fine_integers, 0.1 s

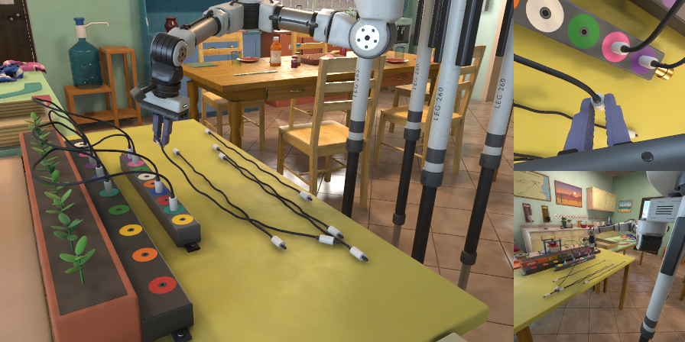R 781 -143 98, 10 -19 -98, 60 -77 21, 14. Base. Camera 1079 862 434, -46 -80 -38, -87 49 1
78055,-14314,9822,27684,9437,437,1370,0,0,0

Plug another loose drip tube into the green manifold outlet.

78967,-13279,10798,28905,7336,3999,0,1,1,0
